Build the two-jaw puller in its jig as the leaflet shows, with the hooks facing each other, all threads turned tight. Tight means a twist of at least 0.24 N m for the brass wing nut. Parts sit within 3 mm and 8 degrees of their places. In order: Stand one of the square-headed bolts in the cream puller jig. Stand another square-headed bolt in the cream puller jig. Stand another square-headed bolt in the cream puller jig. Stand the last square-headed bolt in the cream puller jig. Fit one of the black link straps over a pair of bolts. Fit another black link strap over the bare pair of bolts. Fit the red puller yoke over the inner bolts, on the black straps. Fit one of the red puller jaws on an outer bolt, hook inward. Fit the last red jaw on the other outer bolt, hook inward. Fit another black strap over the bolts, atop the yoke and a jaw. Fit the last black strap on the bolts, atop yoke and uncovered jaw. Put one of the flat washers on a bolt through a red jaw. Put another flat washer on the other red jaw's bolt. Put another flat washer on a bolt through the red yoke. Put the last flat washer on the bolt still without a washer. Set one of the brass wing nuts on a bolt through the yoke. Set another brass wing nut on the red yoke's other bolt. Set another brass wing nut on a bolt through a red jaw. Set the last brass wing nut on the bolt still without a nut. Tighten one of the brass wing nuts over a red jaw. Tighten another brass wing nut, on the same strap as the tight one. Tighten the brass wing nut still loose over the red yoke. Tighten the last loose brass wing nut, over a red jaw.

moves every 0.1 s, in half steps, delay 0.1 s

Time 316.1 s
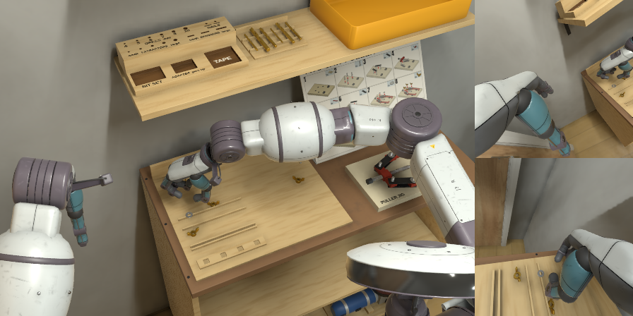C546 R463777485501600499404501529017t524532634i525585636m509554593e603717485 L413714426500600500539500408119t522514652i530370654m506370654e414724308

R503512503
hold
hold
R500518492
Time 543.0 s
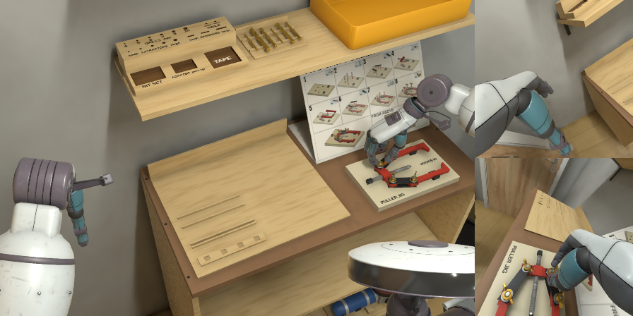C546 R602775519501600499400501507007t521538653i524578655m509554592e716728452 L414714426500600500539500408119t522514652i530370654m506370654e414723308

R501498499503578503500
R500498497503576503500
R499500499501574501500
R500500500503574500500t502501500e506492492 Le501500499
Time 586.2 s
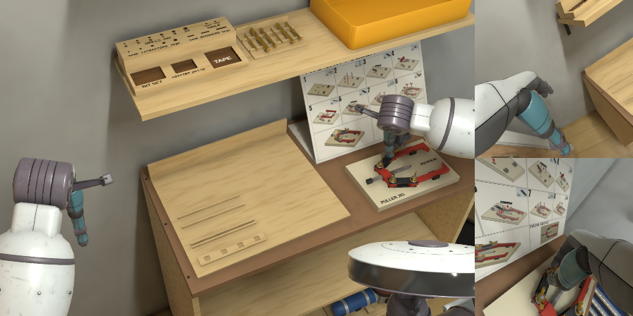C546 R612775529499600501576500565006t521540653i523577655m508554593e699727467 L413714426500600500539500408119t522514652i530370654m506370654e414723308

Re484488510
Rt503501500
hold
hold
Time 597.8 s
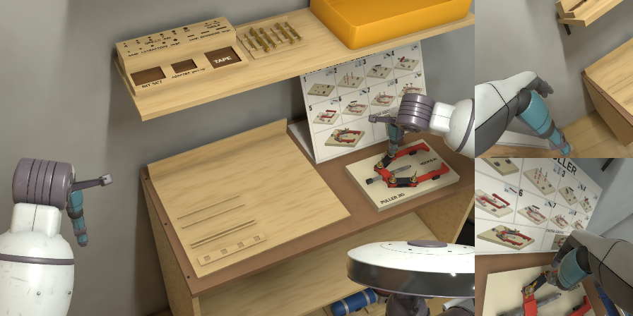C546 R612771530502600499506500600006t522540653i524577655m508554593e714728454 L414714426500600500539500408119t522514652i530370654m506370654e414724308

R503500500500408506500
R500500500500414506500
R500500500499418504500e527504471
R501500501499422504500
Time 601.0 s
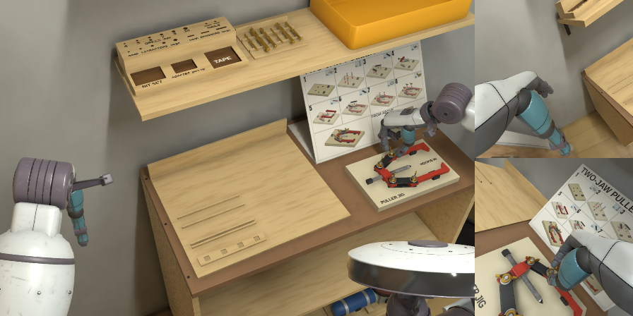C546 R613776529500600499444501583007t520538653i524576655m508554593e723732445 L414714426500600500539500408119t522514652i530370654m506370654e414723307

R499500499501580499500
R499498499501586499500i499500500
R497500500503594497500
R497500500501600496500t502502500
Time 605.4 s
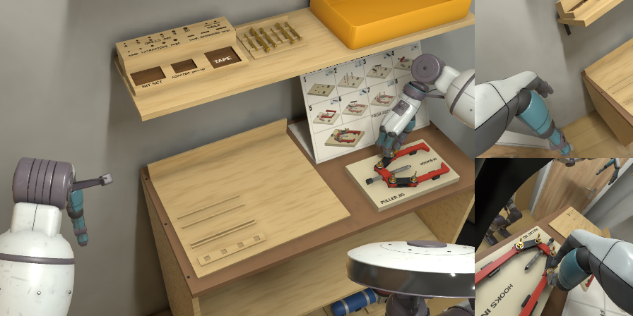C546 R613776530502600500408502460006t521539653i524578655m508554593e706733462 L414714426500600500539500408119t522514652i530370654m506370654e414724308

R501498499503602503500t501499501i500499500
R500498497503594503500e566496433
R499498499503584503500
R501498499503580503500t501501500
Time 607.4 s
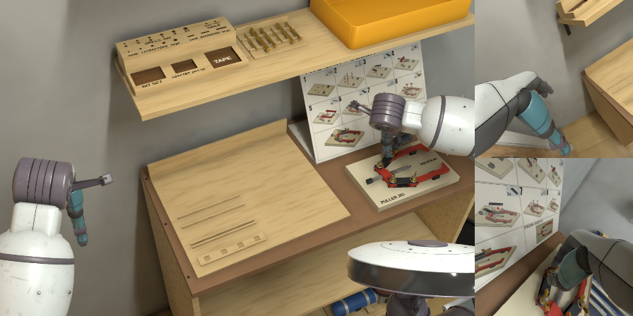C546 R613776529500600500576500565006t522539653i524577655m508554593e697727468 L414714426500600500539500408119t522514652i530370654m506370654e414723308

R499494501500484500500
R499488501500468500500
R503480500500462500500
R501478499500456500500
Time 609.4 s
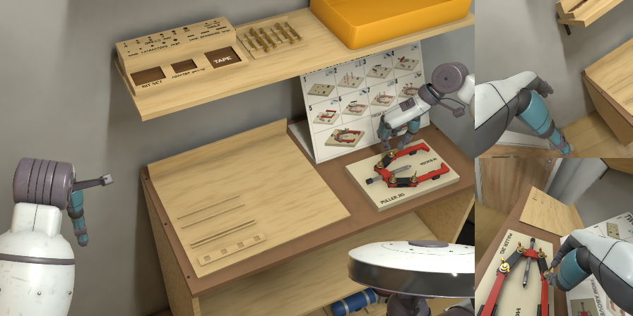C546 R613771529500600501403500475006t522539653i524577655m508554593e711732457 L414714426500600500539500408119t522514652i530370654m506370654e414723307

R497500500496392499500
R497502500497390497500e404496571
R497504500497400497500
R497514500497440497500
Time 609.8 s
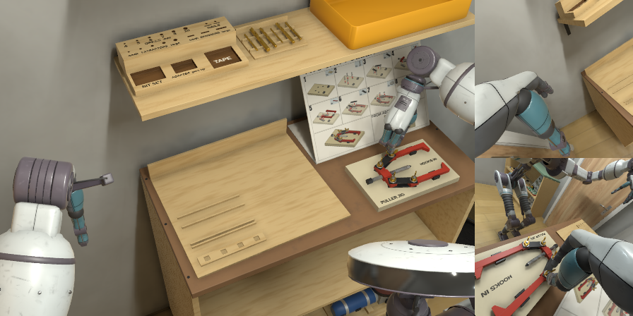C546 R613772530498600501448500414006t522539653i524577655m508554593e693732471 L414714426500600500539500408119t522514652i530370654m506370654e414723308

R499524499
R503522497
R501512499500508497500
R500504500500544497500e533496479
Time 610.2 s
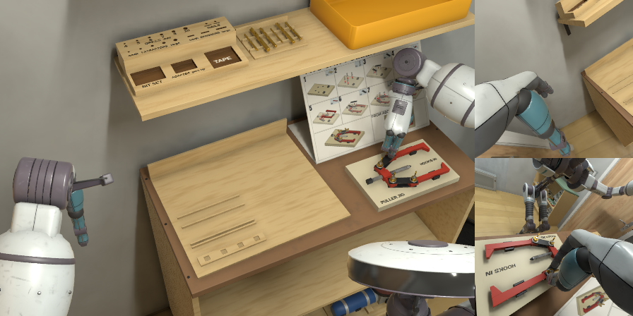C546 R612776530500600501451501413006t522539653i524577655m508554593e691734472 L414714426500600500539500408119t522514652i530370654m506370654e414723308

R500500500499580499500
R501498499500596500500
R504500499501600501500e587500432
R503498500503600503500
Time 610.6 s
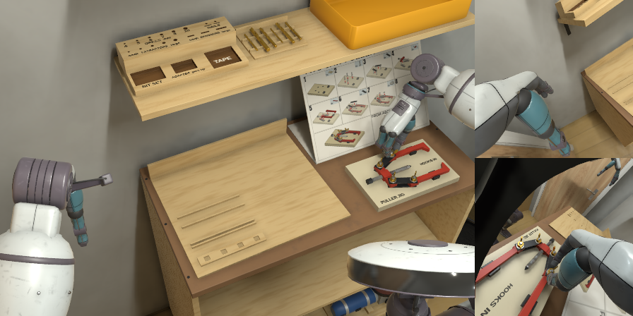C546 R613776530502600500406502466007t521539653i524578655m508554593e705733462 L414714426500600500539500408119t522514652i530370654m506370654e414723307

R501498499503598503500t501500501
R501500499503592503500
R500498500503586503500e555492444
R500498500503582503500
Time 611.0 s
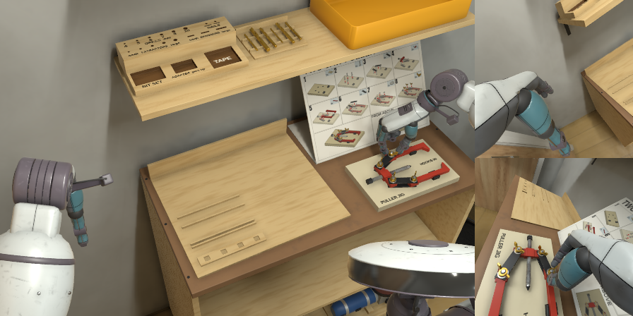C546 R613776529502600499403502524008t520538654i524578655m508554593e718732450 L414714426500600500539500408119t522514652i530370654m506370654e414724308

R500498500503578503500t502502500
R500500500503576503500
R500500500504576501500t503503499i499499499
R500498500503576500500t504504499
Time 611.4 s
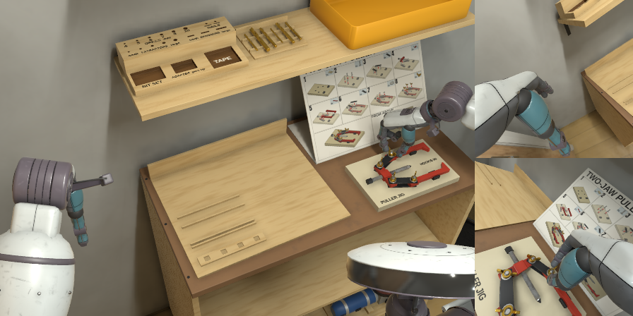C546 R612776529500600499437500578009t519537654i524578655m508554593e723732445 L414714426500600500539500408119t522514652i530370654m506370654e414724308

R500498500501580499500e493488510
R499498501501584499500t505504499
R499498501501588499500t506505499
R500498500501594499500
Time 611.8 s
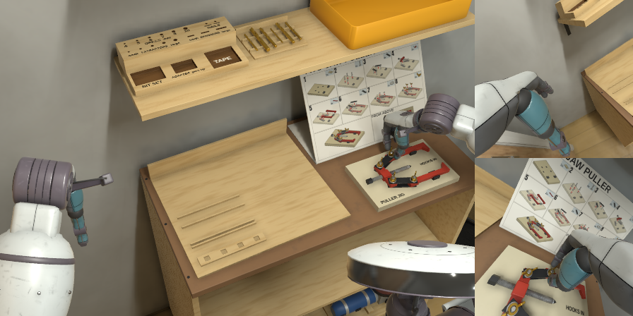C546 R612776529499600499494501600009t517537653i524578655m508554593e719731449 L414714426500600500539500408119t522514652i530370654m506370654e414724308

R500498500503586497500t509506499
R500498500501552496500t510507499
Ri498498500e483490517
Rt513508499
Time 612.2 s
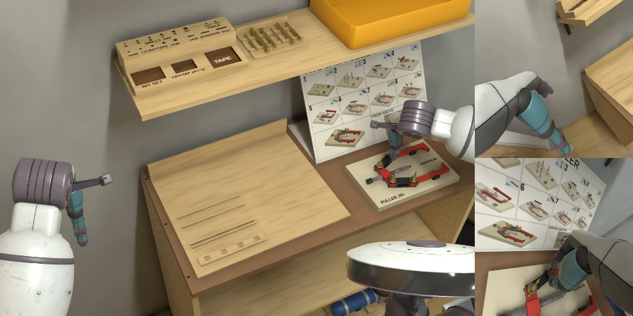C546 R612776529499600500525500597010t516536653i524578655m508554593e712729456 L414714426500600500539500408119t522514652i530370654m506370654e414724308

R503498500t514509499
R503498500499498499500t515506499i498501500
R501492501499484499500t515502498i497505499
R501486501500470500500t516498498i496510499
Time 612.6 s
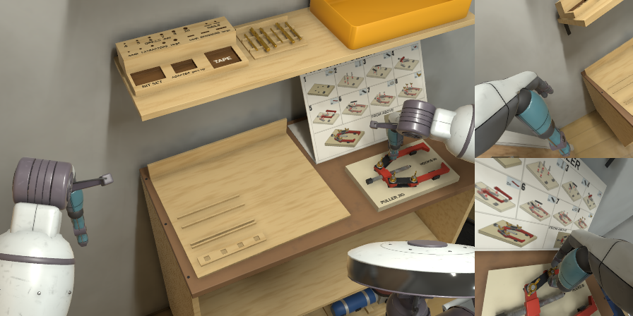C546 R613775530500600500516500599015t522533653i523581655m508554593e713729455 L414714426500600500539500408119t522514652i530370654m506370654e414724308

R501476501500464500500t515494498i496514499
R500468500499466501500t508492498i496515499
R500458500499480501500t496486501i499511500
R503446494500492500500t490486502i500509500e507486493
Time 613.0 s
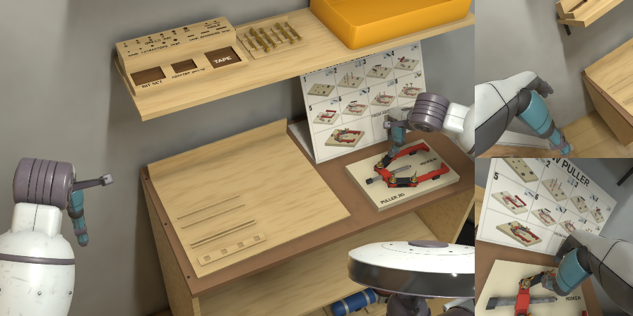C546 R613767529500600500496500600033t531522652i521597654m508554593e717729451 L414714426500600500539500408119t522514652i530370654m506370654e414724308

R516438476500488500500t489487501i500508500e516484476
R530436457499478501500t493488500i500509500
R545448443499470501500t497488500i500510500
R549456436499466501500t499488500i500511500
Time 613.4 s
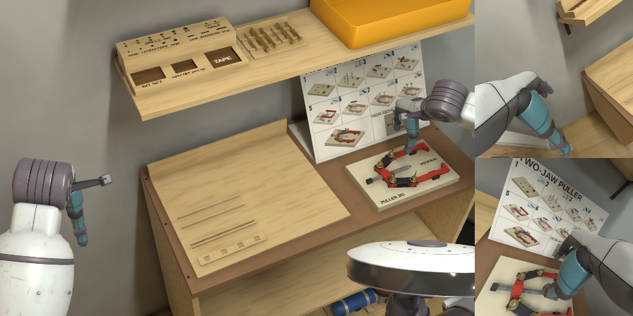C546 R618756522500600501482499598051t522509653i521607655m508554593e723728443 L414714426500600500539500408119t522514652i530370654m506370654e414723308

R551462434499466501500t499488500i500511500
R549462433497466500500t500489500i500511500
R548462434497466500500t500489500i500511499
R545464440499468501500t500490499i500510498
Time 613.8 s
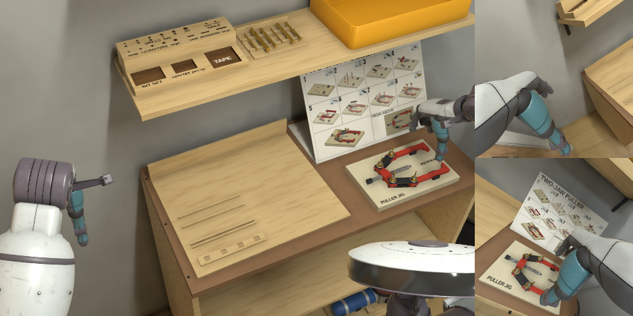C546 R629748507500600501458499591074t521494653i521622654m508554593e734731428 L414714426500600500539500408119t522514652i530370654m506370654e414723308

R538472450499474501500t500492498i500507498
R527482465497480500500t500495499
R513492485i501502500
hold
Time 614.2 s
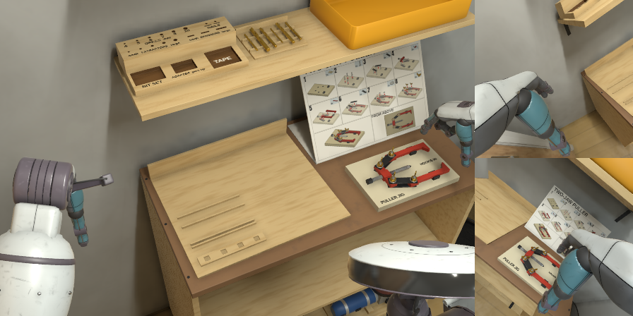C546 R635743500500600501445499584086t521486652i521630653m508554593e738733420 L414714426500600500539500408119t522514652i530370654m506370654e414723308

hold
hold
hold
hold
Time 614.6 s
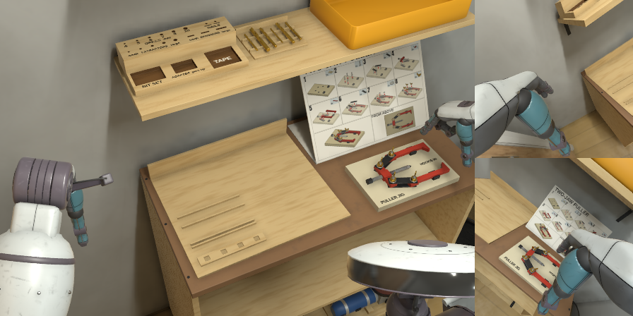C546 R635744500500600500445500584086t521486652i522629653m508554593e738733420 L414714426500600500539500408119t522514652i530370654m506370654e414723308

R501500499
hold
hold
hold
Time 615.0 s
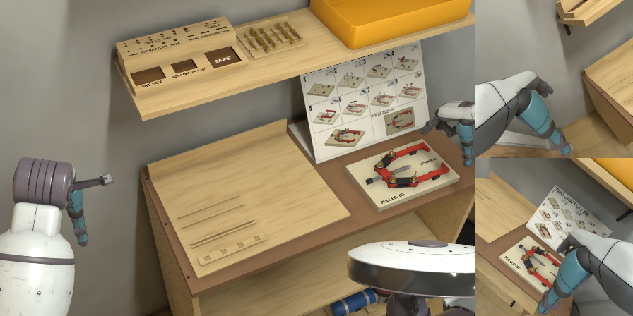C546 R635744499500600500445500584086t521486652i522629653m508554593e738733420 L414714426500600500539500408119t522514652i530370654m506370654e414723308

hold
hold
hold
hold
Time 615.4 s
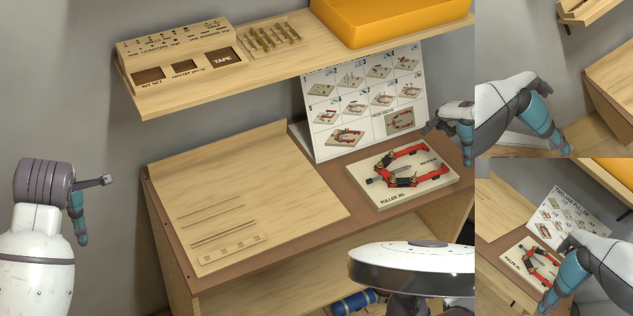C546 R635744499500600500445500584086t521486652i522629653m508554593e738733420 L414714426500600500539500408119t522514652i530370654m506370654e414723308

done
